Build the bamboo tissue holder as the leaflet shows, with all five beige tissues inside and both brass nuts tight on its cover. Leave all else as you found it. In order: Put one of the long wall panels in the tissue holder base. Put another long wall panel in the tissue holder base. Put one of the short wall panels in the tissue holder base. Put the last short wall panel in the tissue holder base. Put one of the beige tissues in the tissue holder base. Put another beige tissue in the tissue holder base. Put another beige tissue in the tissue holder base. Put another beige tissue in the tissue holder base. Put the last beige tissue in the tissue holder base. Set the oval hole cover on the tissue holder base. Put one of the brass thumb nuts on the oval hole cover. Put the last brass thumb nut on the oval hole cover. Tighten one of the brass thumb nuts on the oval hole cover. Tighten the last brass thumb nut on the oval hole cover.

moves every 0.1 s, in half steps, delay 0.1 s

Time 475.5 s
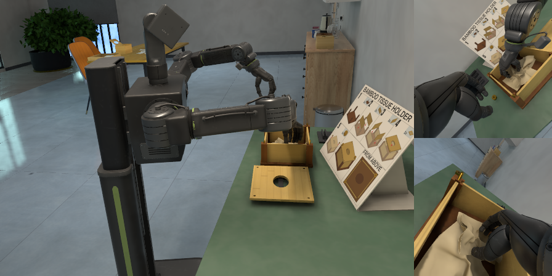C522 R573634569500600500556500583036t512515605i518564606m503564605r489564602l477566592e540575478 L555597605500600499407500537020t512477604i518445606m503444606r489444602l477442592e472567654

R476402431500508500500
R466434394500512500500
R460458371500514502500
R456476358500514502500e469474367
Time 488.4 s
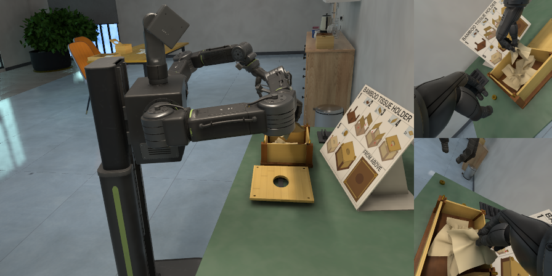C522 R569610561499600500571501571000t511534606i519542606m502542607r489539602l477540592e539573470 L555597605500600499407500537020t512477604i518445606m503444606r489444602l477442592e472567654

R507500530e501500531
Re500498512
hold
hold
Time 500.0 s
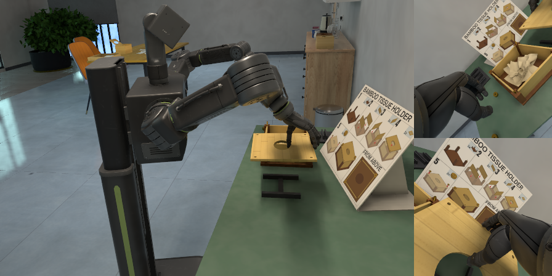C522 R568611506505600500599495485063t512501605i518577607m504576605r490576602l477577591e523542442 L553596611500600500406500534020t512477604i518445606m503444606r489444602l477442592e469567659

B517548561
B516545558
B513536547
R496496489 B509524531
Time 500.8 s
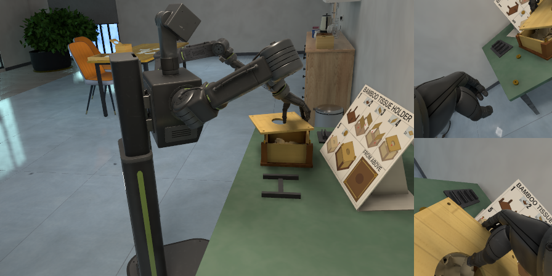C522 R577611562504600500600496507063t512501605i518577607m504576605r490576602l477577591e547543487 L538597661500600499401500512020t512477604i518445606m503444606r489444602l477442592e445567687

hold
hold
hold
hold
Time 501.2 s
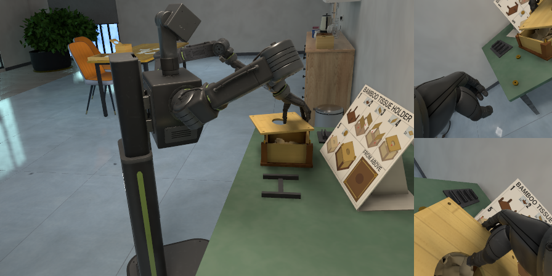C522 R577611562504600500600496507063t513501605i517577607m504576605r490576602l477577591e547542488 L539597661500600499401500512020t512477604i518445606m503444606r489444602l477442592e445567686

R505500497500508500500
R513502498500516500500e500488522
R525506498500526500500e501482539
R535510498500536500500e504482547
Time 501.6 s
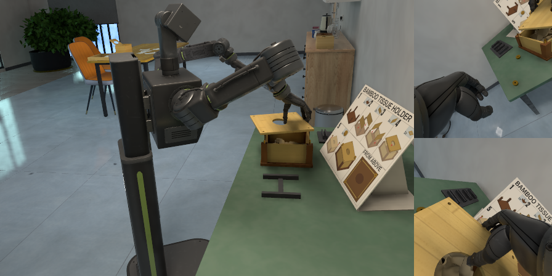C522 R577611562504600500600496504063t513501605i517577607m504576605r490576602l477577591e547542489 L539597661500600499401500512020t512477604i518445606m503444606r489444602l477442592e445567686

R537516498500538500500e504484556
R535520498500538500500e504484558
R525522498500526500500e504490545
R513522496
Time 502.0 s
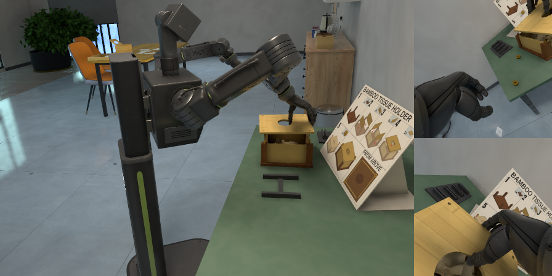C522 R583614562504600500599496485063t513501605i517577607m504576605r490576602l477577591e547539497 L539597661500600499401500512020t512477604i518445606m503444606r489444602l477442592e445567686

R505516497
hold
hold
hold
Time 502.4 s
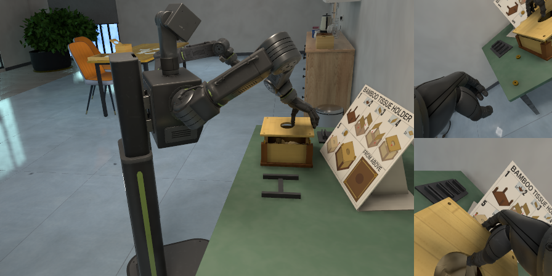C522 R585617562504600499598496479063t513501605i517577607m504576605r490576602l477577591e548539500 L539597661500600499401500512020t512477604i518445606m503444606r489444602l477442592e445567686

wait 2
L498498500
L496500501500498500500
L493500505498496500500
L488502508e490510500
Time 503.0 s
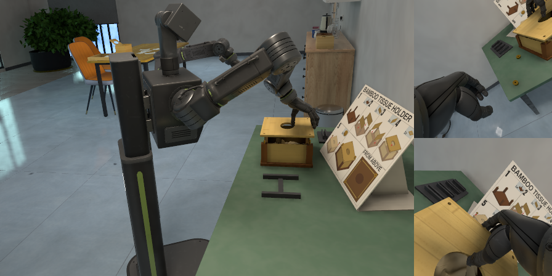C522 R585617562504600499598496479063t513501605i517577607m504576605r490576602l477577591e548539500 L538597661500600499401500511020t512477604i518445606m503444606r489444602l477442592e445567686

L486504510496494499500e484508499
L486508512494492497500e482514499
L484510511492492497500e480518498
L484512509492492497500e480530500
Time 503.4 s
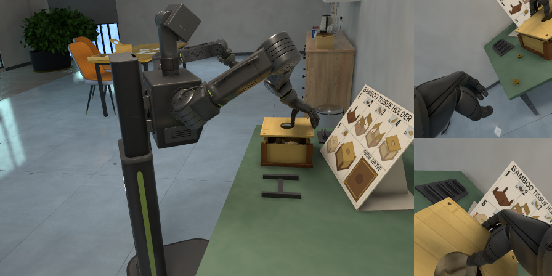C522 R585617562504600499598496479063t513501605i517577607m504576605r490576602l477577591e548539500 L537598663501600496400501508020t512477604i518445606m503444606r489444602l477442592e443569686

L487516504490494498500e486536501
L491518494488496498500e494536501
Re500504500 L497522485486498498500e498540502
Re502502500 L503520474487502496500e506544503
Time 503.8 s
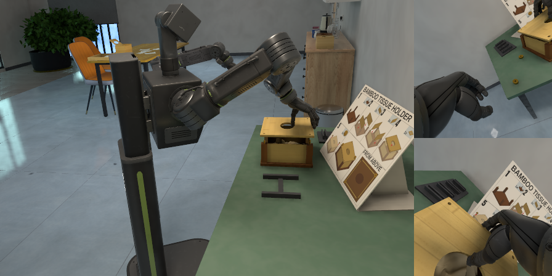C522 R585617562504600499598496479063t513501605i517577607m504576605r490576602l477577591e548539500 L535601664503600491400503505020t512477604i518445606m503444606r489444602l477442592e440575687

L509520461487506496500e517546505
L515518448487510496500e528542505
L522516435489514496500e544542504
L525510425492518499500e554536505
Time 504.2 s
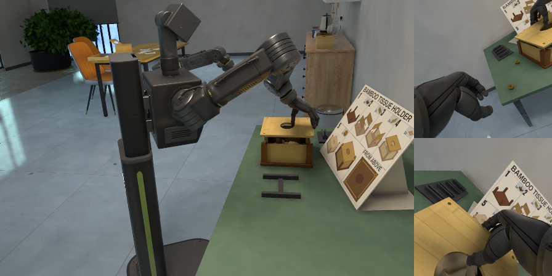C522 R585617562504600499598496479063t513501605i517577607m504576605r490576602l477577591e548539500 L537604658505598483400506507020t512477604i518445606m503444606r489444602l477442592e442582687

L527506417496522497500e564526503
L527500415500524498500e566512504
L525498415504524499500e573500501
L523494419508524499500e571488500
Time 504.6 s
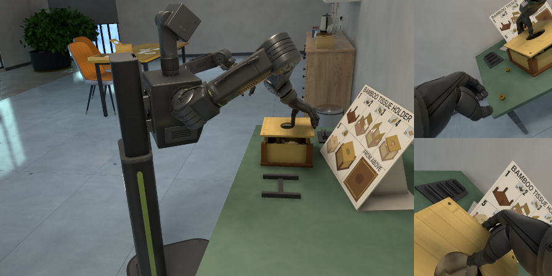C522 R585617562504600499598496479063t513501605i517577607m504576605r490576602l477577591e548539500 L542605644503598481402507520020t512477604i518445606m503444606r489444602l477442592e453586688

L518494424510524500500e565478499
L514492431514522499500e559468498
Rt502543492i500486501m500486499 L510492441516520499500e555462498
Re500500500 L507494450518518499500e548460494
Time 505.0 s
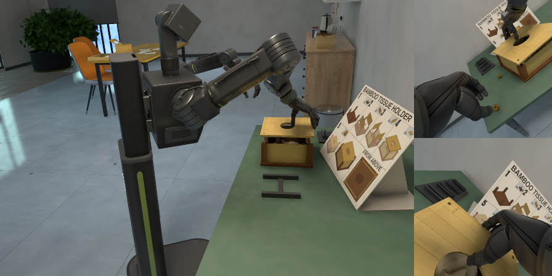C522 R585617562504600499598496479063t513501605i517577607m503576605r490576602l477577591e548539500 L545605635501599486405506531020t512477604i518445606m503444606r489444602l477442592e461584688

L503494460518514501500e542462493
L501496470516512501500e532462493
L500496478514508500500e525468494
L499496484512506500500e519474495
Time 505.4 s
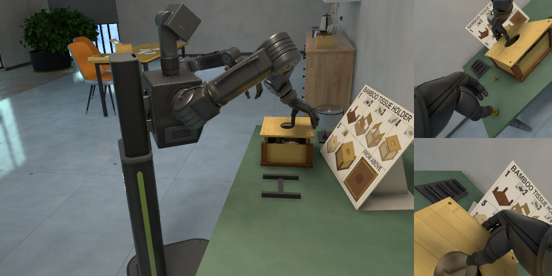C522 R585617562504600499598496479063t513501605i517577607m503576606r489576602l477577591e548539500 L546604629500600495408502538020t512477604i518445606m503444606r489444602l477442592e467578687

Le513482496
hold
L499498496
hold
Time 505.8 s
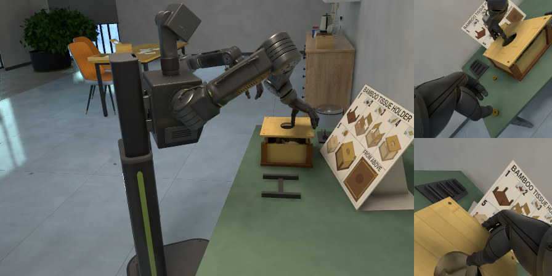C522 R585617562504600499598496479063t513501605i517577607m503576606r489576602l477577591e548539500 L546604628500600500408500540020t512477604i518445606m503444606r489444602l477442592e469574686

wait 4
L498498498
hold
hold
L499510496
L499524496
L499534496500502500500
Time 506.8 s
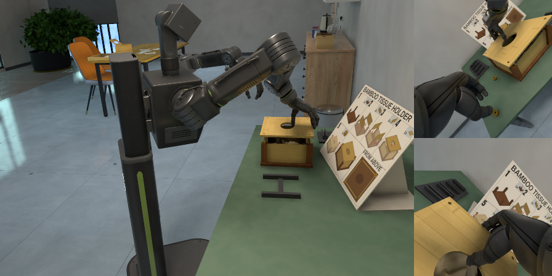C522 R585617562504600499598496479063t513501605i517577607m503576606r489576602l477577591e548539500 L546605627500600500408500540020t512477604i518445606m503444606r489444602l477442592e470575686

Rt500543492 L498536498
L498526498
hold
hold
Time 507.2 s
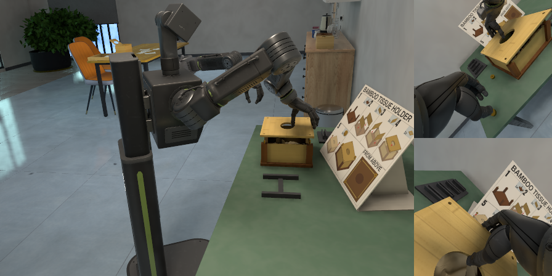C522 R585617562504600499598496479063t513501605i517577607m503576606r489576602l477577591e548539500 L546609627500600500409500541020t512477604i518445606m503444606r489444602l477442592e469576686

hold
hold
hold
R496502497504500501500
R497506495
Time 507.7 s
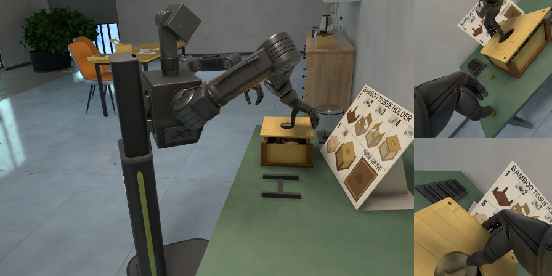C522 R585617562504600499598496479063t513501605i517577607m503576606r489576602l477577591e548539500 L546610627500600500409500541020t512477604i518445606m503444606r489444602l477442592e469577687

R497510495506498501500
R499512496
R498512498
R498512498
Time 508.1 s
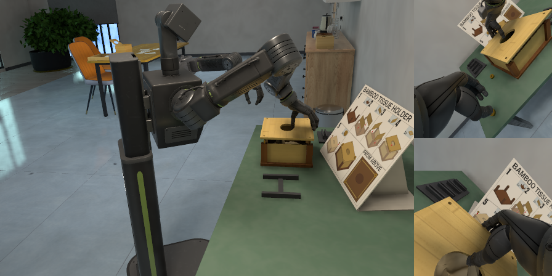C522 R585619561504600502598496480063t513501605i517577607m503576606r489576602l477577591e549541499 L546610627500600500409500541020t512477604i518445606m503444606r489444602l477442592e469577687

R498512498
R498512498
R498512498
R498512500
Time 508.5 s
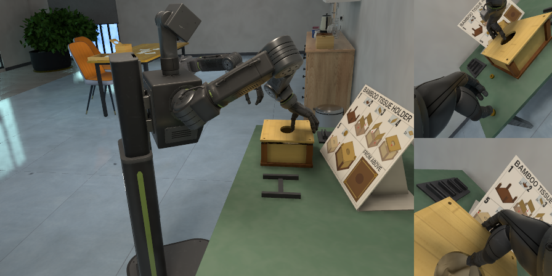C522 R585621561504600502598496480063t513501605i517577607m503576606r489576602l477577591e549541499 L546610627500600500409500541020t512477604i518445606m503444606r489444602l477442592e469577687

R498512500
R498512500
R498508498
hold
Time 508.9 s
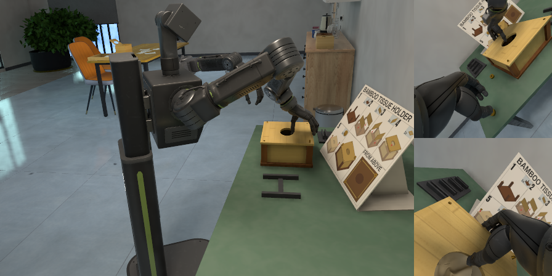C522 R585623561504600502598496480063t513501605i517577607m503576606r489576602l477577591e550543500 L546610627500600500409500541020t512477604i518445606m503444606r489444602l477442592e469577687

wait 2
R498502498500500500500t499523499i500493501m500493499r500496500
Rt500501500i500501500m500499500r500500501
Rt500499500m500501500r500501500l500501500
Rt500499500i500501500m500502500r500502500l501500500
Rt500499500m500502500r500502500l500503499
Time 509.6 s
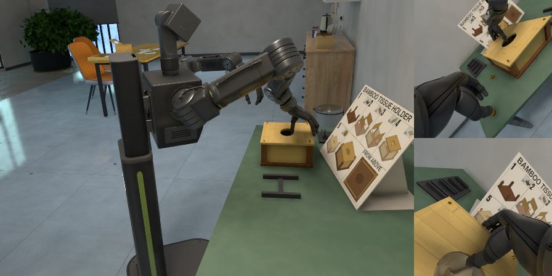C522 R585624561504600502598496480066t513499605i517578607m503577606r489577603l476577591e550543500 L546610627500600500409500541020t512477604i518445606m503444606r489444602l477442592e469577687

Rt500498500m500503500r500503500l500503499
Rt500498500l500504499
hold
Rr500501500
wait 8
Ri500500499
hold
Ri500500499
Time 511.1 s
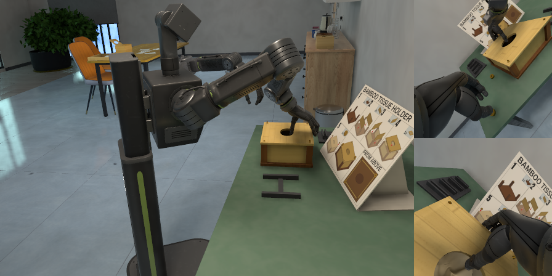C522 R585624561504600502598496480071t513496605i517579607m503580606r489581603l477580590e550543500 L546610627500600500409500541020t512477604i518445606m503444606r489444602l477442592e469577687

hold
Ri500501499
Ri500501499
Ri500502499
Ri500502499
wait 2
Ri500502498
hold
Ri500502499
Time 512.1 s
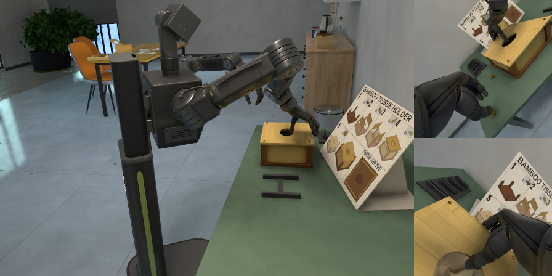C522 R585624561504600502598496480071t513496605i517578607m503580606r489581603l477580590e550543500 L546610627500600500409500541020t512477604i518445606m503444606r489444602l477442592e469577687

Rt500498500i500504500m500506500r500505500l499504498
Ri500507500r500506500l499506497
Rt500498500
Rl500504498
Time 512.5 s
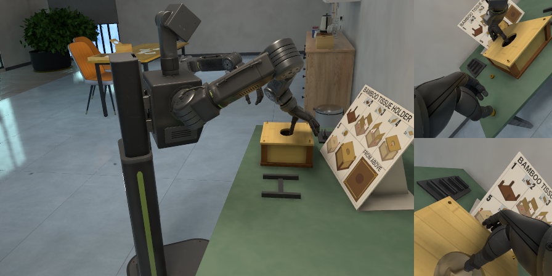C522 R585624561504600502598496480079t513494605i517585606m503586606r489586603l476584588e550543500 L546610627500600500409500541020t512477604i518445606m503444606r489444602l477442592e469577687

R498488498t500499500i500501500
R498466498e489482496
R498446498e481472491
R498434500e478468488
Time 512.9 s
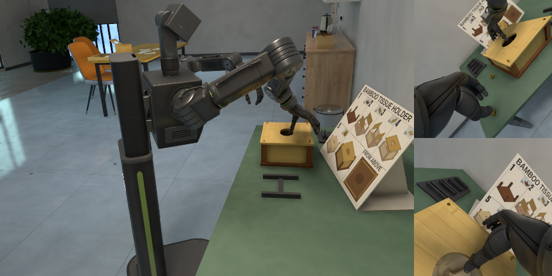C522 R585622561504600502598496480080t513493604i517585605m503586606r489586603l477586587e550542499 L546610627500600500409500541020t512477604i518445606m503444606r489444602l477442592e469577687

R496440499e482474489
R498460498
hold
R498492498
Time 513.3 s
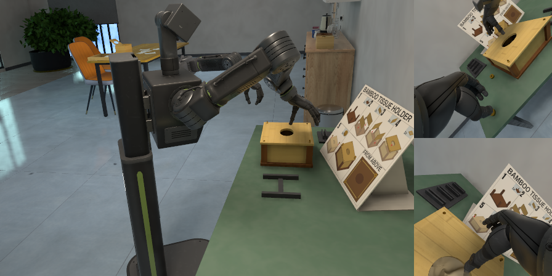C522 R585613561504600502598496480081t513493604i517585605m503586606r489586603l477586587e547538497 L546610627500600500409500541020t512477604i518445606m503444606r489444602l477442592e469577687

hold
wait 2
Lt500501500i500498500
Lt500508502i500490502m500495501r500504498l500501499
Lt500519502i501480502m501483502r501515488l503511495
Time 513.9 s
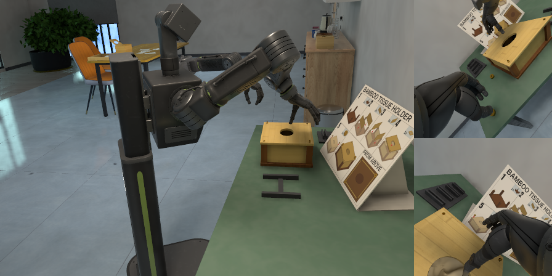C522 R585613561504600502598496480081t513493604i517585605m503586606r489586603l477586587e546537497 L546610627500600500409500541021t512478604i518443606m503444606r489444602l477442592e469577687

Lt500528500i502472499m502473501r502523470l505521483
Lt501525497i502478497m502472498r502517461l505523469
Li501486497r501506471l503513466
Lr500500483l501504478
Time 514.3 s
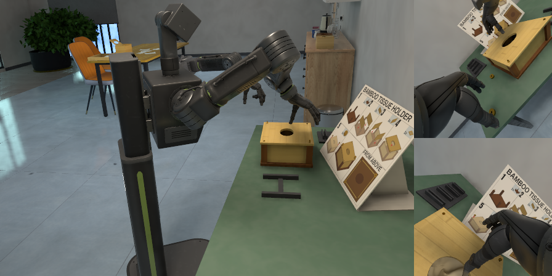C522 R585613561504600502598496480081t513493604i517585605m503586606r489586603l477586587e546537497 L546610627500600500409500541078t513506604i520415605m505416606r491467566l482467568e469577687

Lt500503499
Lm500499500r500499497
Lr500500499l500500498
Lr500500499
Lr500500499
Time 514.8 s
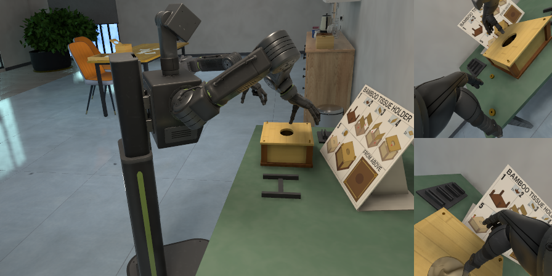C522 R585613561504600502598496480081t513493604i517585605m503586606r489586603l477586587e546538497 L546610627500600500409500541081t513510603i520411604m505410605r491466556l482468552e469577687

R498496489500494500500 Ll500500499
R497490473500486500500
R497482449500474500500
R495474424500462502500
R494470408498454502500e458536357
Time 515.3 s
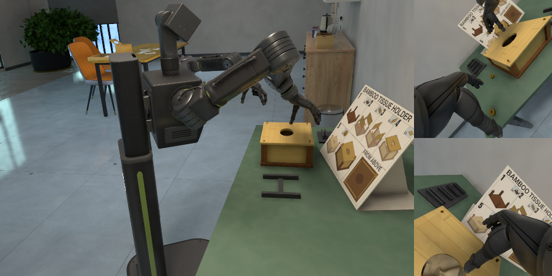C522 R584612558504600502599496486081t513493604i517585605m503586606r489586603l477586587e545538492 L546610627500600500409500541081t513510603i520411604m505410605r491466555l482467551e469577687

R491468399498448502500e453566341
R492468397498448502500e443582342
R492466395498446502500e434594354
R492466395498446502500e426596369 L498500500
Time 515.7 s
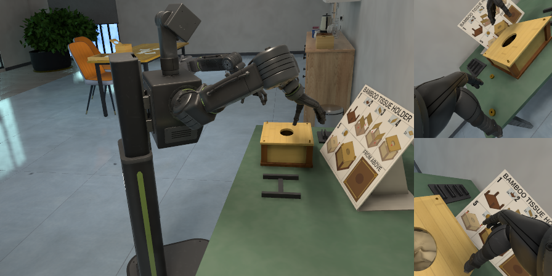C522 R584607544502600502599497512081t513493604i517585605m503586606r489586603l477586587e538545469 L546610627500600500409500541081t513510603i520411604m505410605r491466555l482467551e469577687

R492464395498446502500e420588388
R493466393498446502500
R492466395498446502500
R492468405498450502500
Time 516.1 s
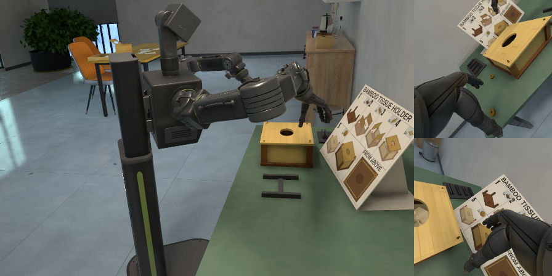C522 R583601525501600501590499543081t513493604i517586605m503586606r489586603l477586587e524562447 L546610627500600500409500541081t513510603i520411604m505410605r491466555l482467551e469577687

R494474422498458500500
R496480444498470500500
hold
hold
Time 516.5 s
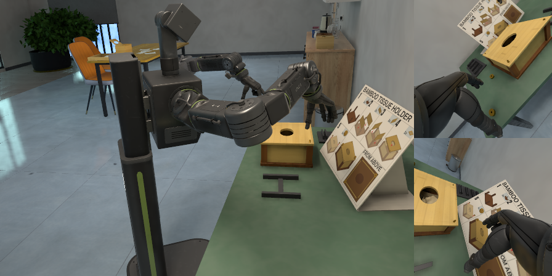C522 R582597514501600501580499560081t513493604i517586605m503586606r489586603l477586587e518569442 L546610627500600500409500541081t513510603i520411604m505410605r491466555l482467551e469577687

hold
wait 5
R498500502
hold
hold
